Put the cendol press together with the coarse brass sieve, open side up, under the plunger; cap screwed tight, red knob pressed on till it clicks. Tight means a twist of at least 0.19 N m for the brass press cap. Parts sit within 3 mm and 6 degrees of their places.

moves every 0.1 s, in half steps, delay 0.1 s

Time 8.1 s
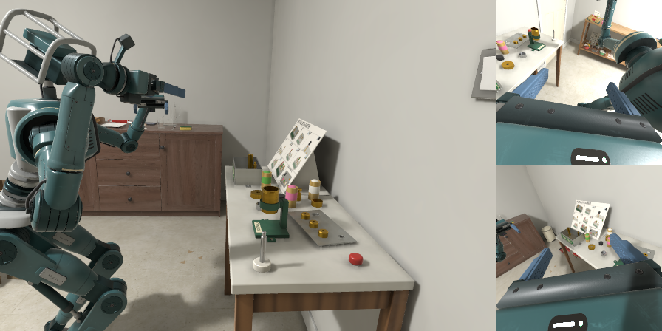C515 R445508452554521581584494446110e400569398 L402532561528534410405499470110e350578623

hold
R500496500 L500494500
R500482500e500482500 L500482500e500482500
R500464500e500464500 L500466500e500466500
R500452500e499452498 L500454500e502454499
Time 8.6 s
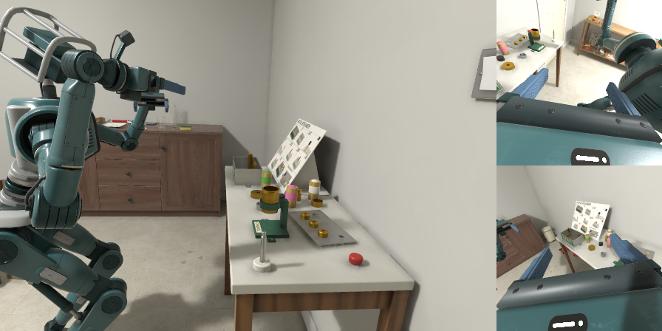C515 R445505452554521581584494446110e400567398 L402529561528534410405498470110e350576623

R500450500e501450497 L500450500e504450501
R500456500e502456499 L500454500e503454501
R500460500e500460500 L500460500e500460500
R500460500e500460500 L500460500e500460500
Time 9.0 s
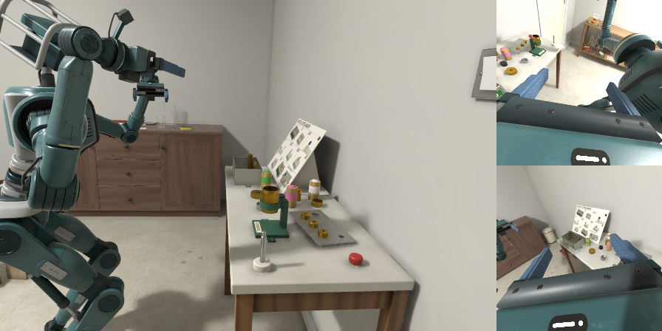C515 R445494452554521581584494446110e400557398 L402518561528534410405499470110e351566623

R500464500e499466503 L500464500e497464499
R500476500e499478504 L500476500e493474498
hold
R500502500
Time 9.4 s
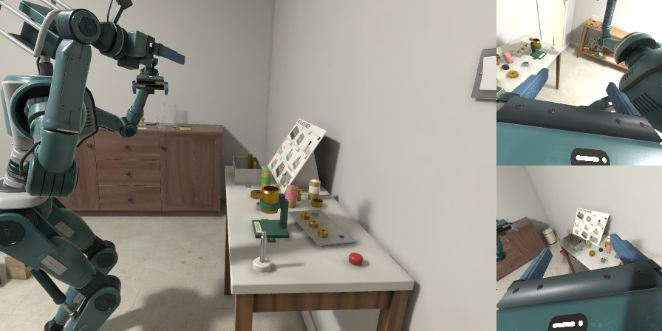C515 R445488452554521581584494446110e400549398 L402512561528534410405499470110e350558623

hold
hold
hold
B501499500
B503497498
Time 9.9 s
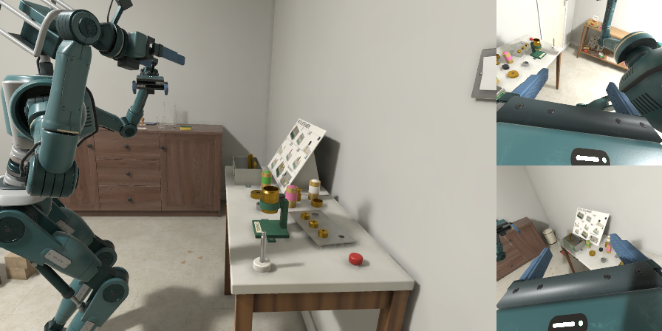C515 R445488452554521581584494446110e400550398 L402512561528534410405499470110e350558623

B506493496
B510489493
B514485491
B518482489
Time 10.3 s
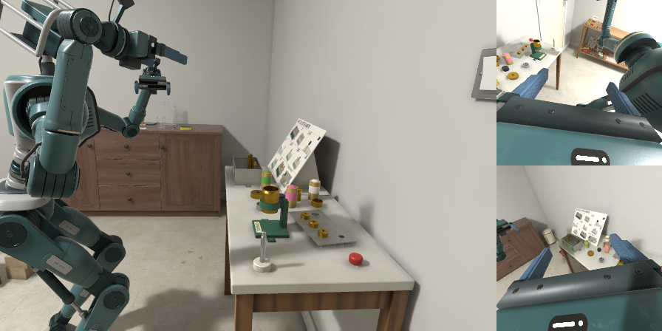C515 R448488450555521581583494445110e402550396 L406512559527534410404499471110e355558622

B521479487
B523476485
B526473483
B529470482
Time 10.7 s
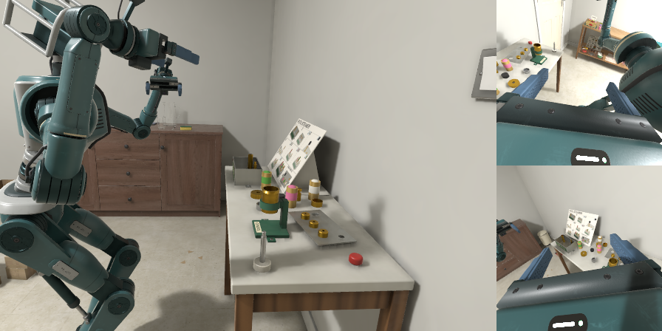C515 R457488441558521578581494441110e409550389 L420512551523534409403499475110e371558616

B531467480
B532465479
B534464478
B535463477
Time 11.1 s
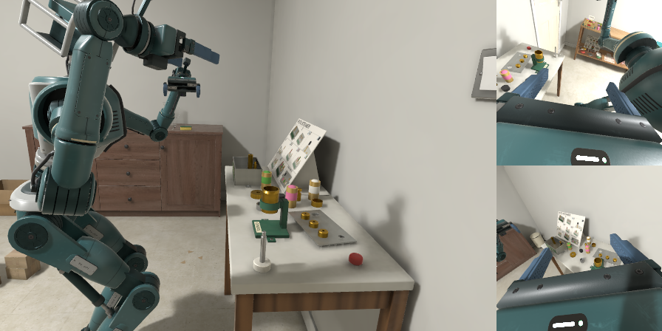C515 R470488428562521575578494437110e420550377 L438512540518534408402499480110e395558606

B536461476
B536461477
B537460476
B537461476
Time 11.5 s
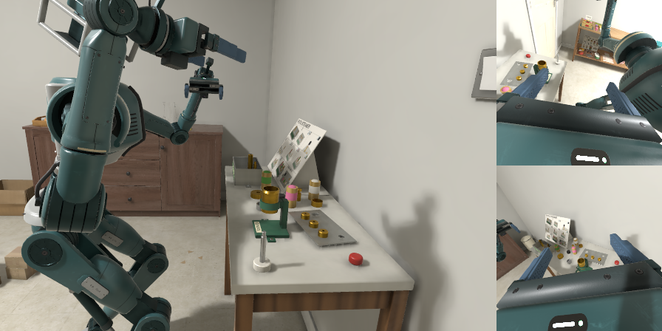C515 R486488407568521570573494431110e432550362 L464512521511534407401499488110e423558592

B536462477
B535463478
B533464478
B532466479
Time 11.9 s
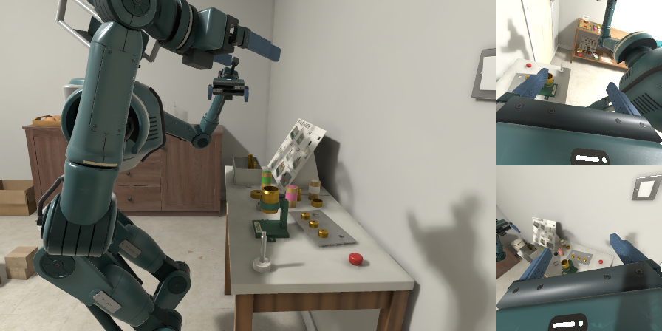C515 R500488387573521565568494426110e443550346 L486512503504534406400498495110e451558576

B530469481
B528471482
B525473484
B522476486
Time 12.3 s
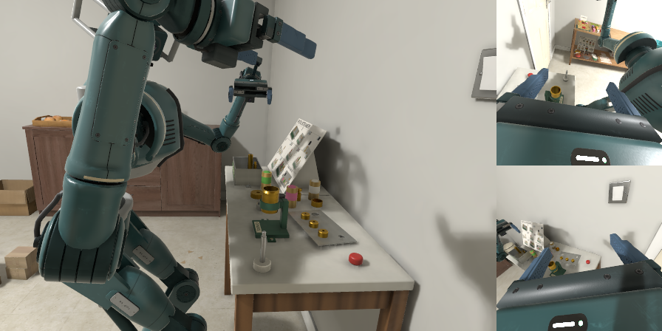C515 R511488370577521561563494423110e451550332 L504512486499534406400498501110e473558562

B519480488
B516484489
B513487491
B509490494
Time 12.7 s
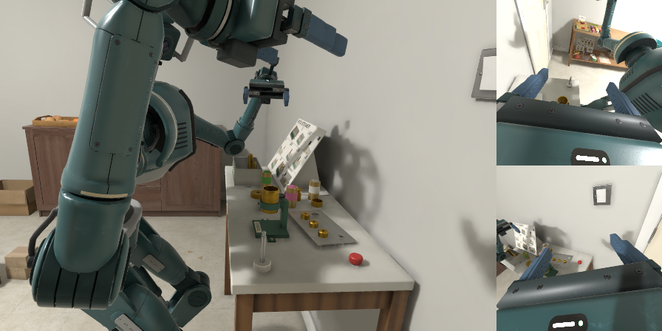C515 R517488358579521558560494420110e456550323 L514512475495534406400498505110e487558551

B506494497
L498500501
hold
hold
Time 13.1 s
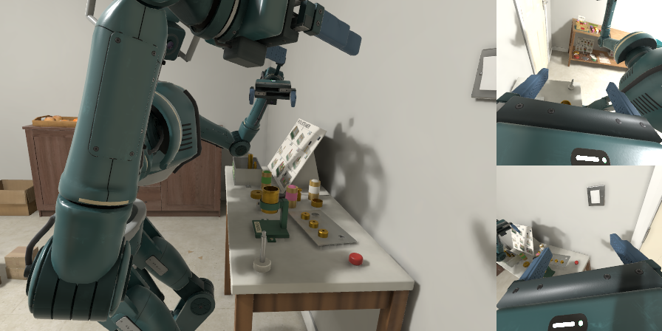C515 R519488354580521557559494419110e457550320 L518512471494534406400499506110e491558548

hold
hold
hold
L501502502501500502460
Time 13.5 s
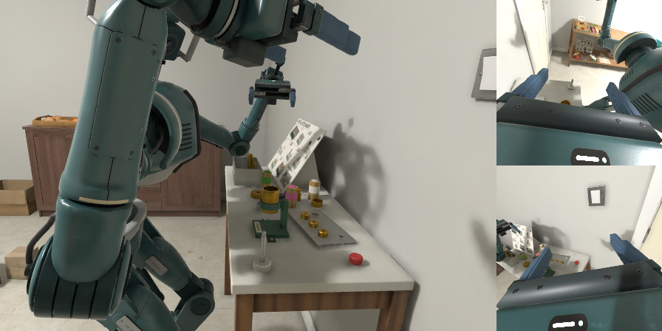C515 R519488354580521557559494419110e457550320 L517512471494534406400499506110e491558548

L506512506505496509460
L517528511512492517460
L530550519524486530460
L541572530535478543460
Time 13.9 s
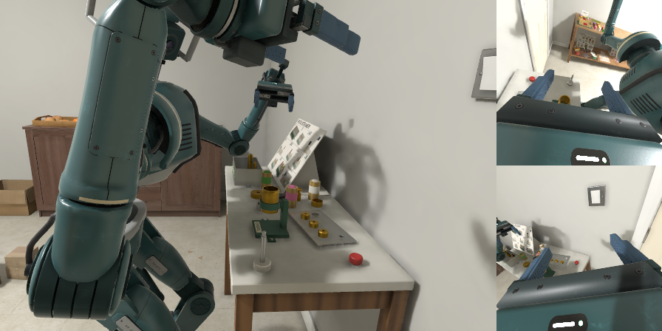C515 R519488354580521557559494419110e457550320 L519515472494538407400492503090e490558549

L547584536539470550460
L550588539542464551460
L552588538541460549460
L552586538542458544460
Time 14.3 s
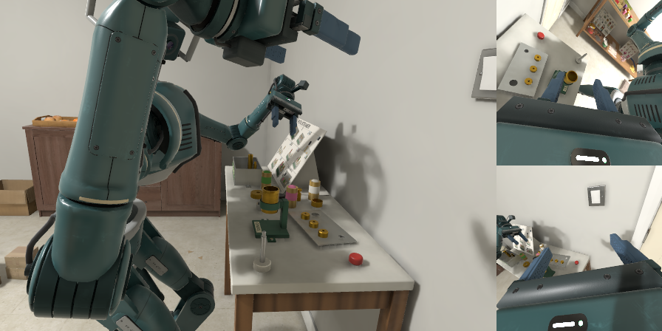C515 R519488354580521557559494419110e457550320 L529532480495560420412460476054e488553555

L551586541541456543460
L551586541542452538464e505476507
L551586541540448534500e506472506
L551586541541444530500e511482496
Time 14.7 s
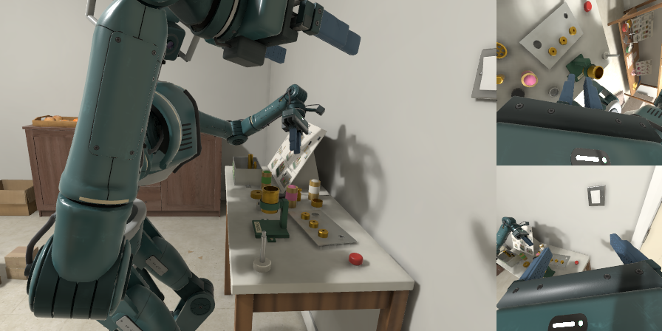C515 R519488354580521557559494419110e457550320 L540551489496580440442449436018e489549556

L553586540539442526500
L553586540540442522500
L551584541538440518500
L551582541540438515500
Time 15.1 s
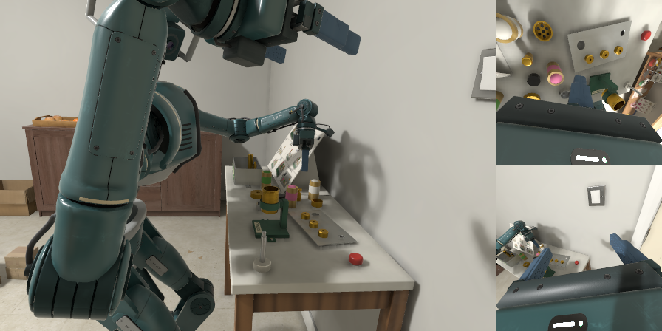C515 R519488354580521557559494419110e457550320 L552573500498595469493469405000e492546554

L549578540538440510500
L545572537534444505500
L536554528526458501500
L523534515516474498500
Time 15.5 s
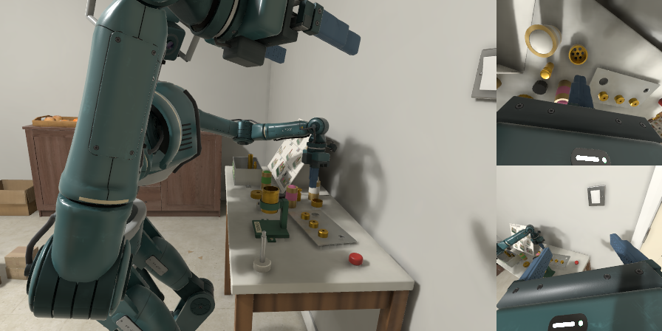C515 R519488354580521557559494419110e457550320 L562589509499600495536496407000e496547547

L511516507508488497500
L503504501502496499500
hold
hold
hold
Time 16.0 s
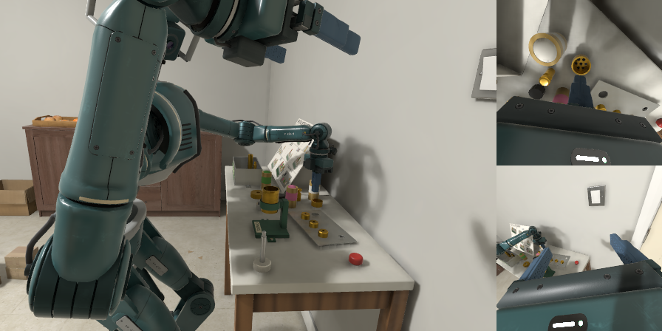C515 R519488354580521557559494419110e457550320 L565592510500600500544500410000e498547545

L505504502
L510512505
L515522505
L517532505
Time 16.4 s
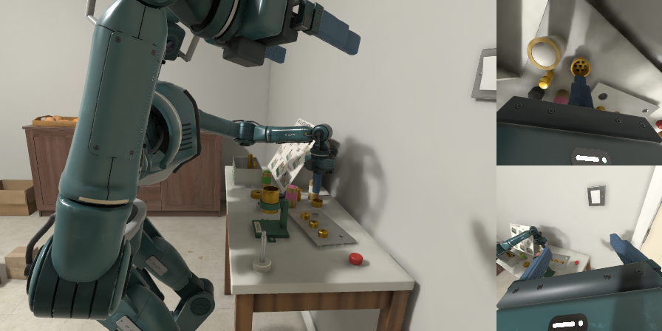C515 R519488354580521557559494419110e457550320 L566594511500600500544500410000e498547544

L510536503
L504536501
L500526500
L500516500
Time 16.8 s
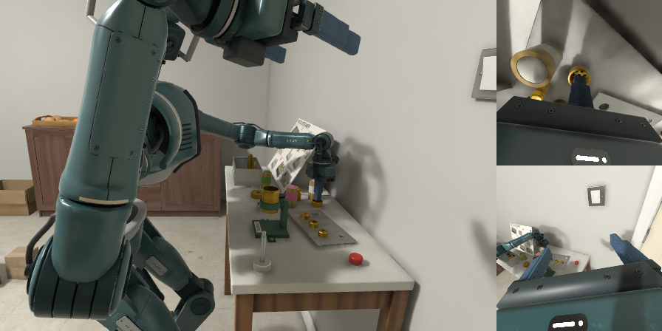C515 R519488354580521557559494419110e457550320 L568601511500600500544500410000e499550542

L500508500
hold
hold
hold
L500500500498500501515
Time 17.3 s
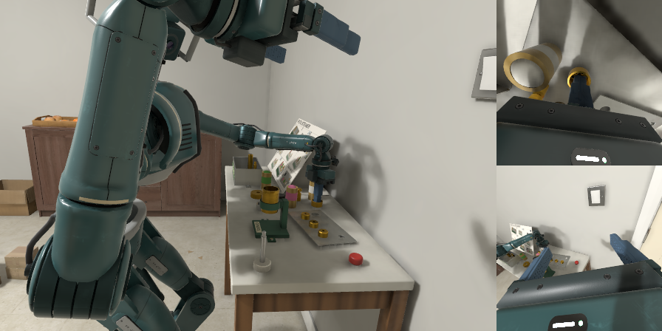C515 R519488354580521557559494419110e457550320 L568602511500600500544500410000e498550542

hold
L500500500500500500500
hold
hold
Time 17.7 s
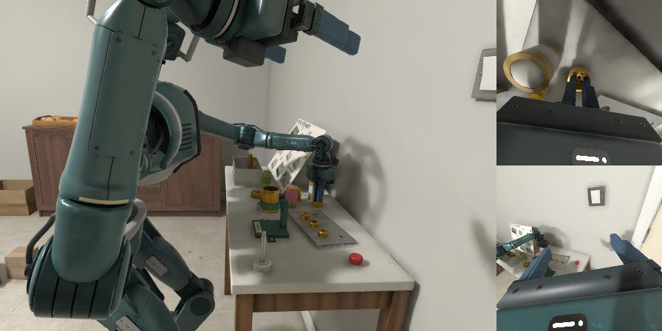C515 R519488354580521557559494419110e457550320 L568603511500600500544500410012e498550542

hold
L500490500
L500474500
L493452492500506500500
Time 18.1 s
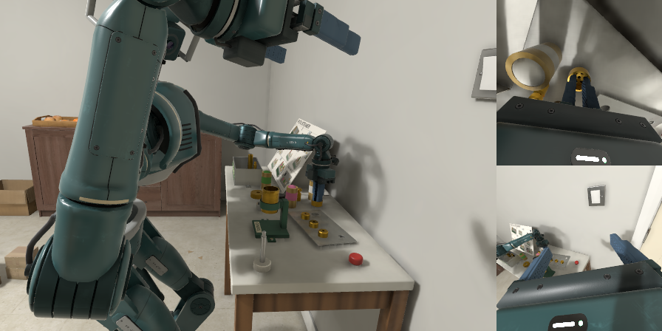C515 R519488354580521557559494419110e457550320 L568601511500600500544500410012e498550542

L479426478500514500500
L464416464500522500500
L453418451500528500500
L445422443500532500500e505454513
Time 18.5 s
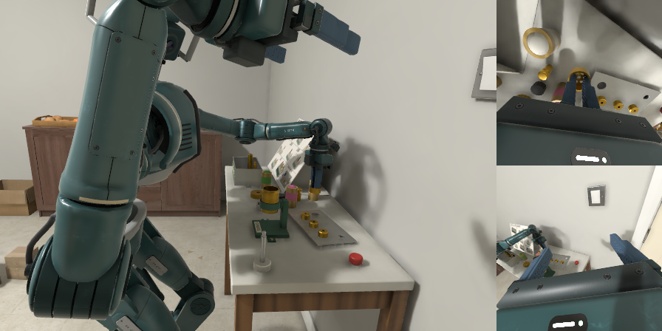C515 R519488354580521557559494419110e457550320 L562586505500600500532500405012e499545544

L441422438500534500500e507432514
L441430436500536500500e509426507
L438436435499538503500e511432496
L432448431499540503500e511440490
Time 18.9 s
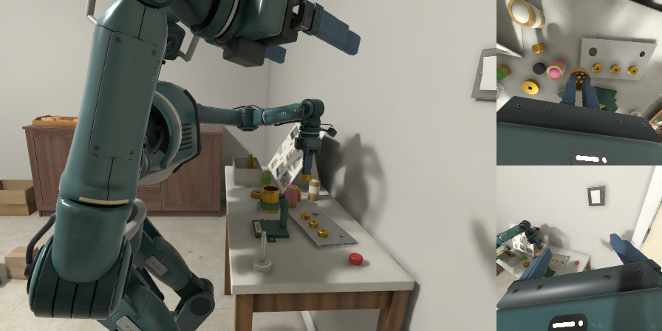C515 R519488354580521557559494419110e457550320 L550570492501600500507500400013e500533547

L428470424498542501500e513462483
L426488420500544500500
L423496417500546500500e517482466
L424498419498546501500e518476462
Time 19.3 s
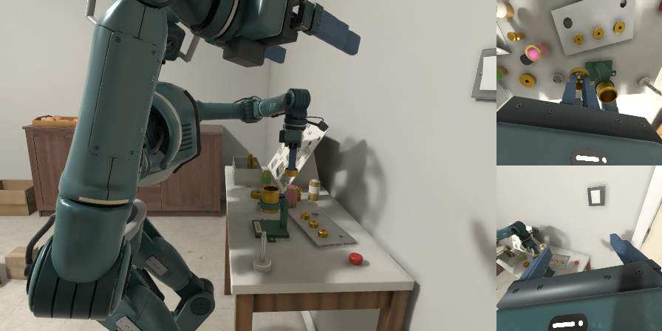C515 R519488354580521557559494419110e457550320 L535564475501600500475500403013e503525543

L428498424498544501500e518484457
L441500438501536502500e518494455
L461500457501524502500e512494468
L478500476498514501500e507502483
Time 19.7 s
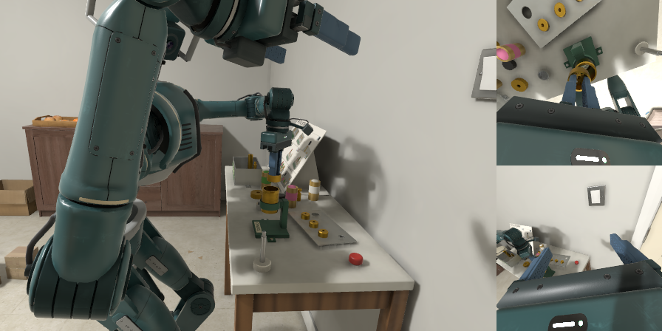C515 R519488354580521557559494419110e457550320 L521564460500600500447500415013e507521534

Le501502497
L497500499
hold
hold
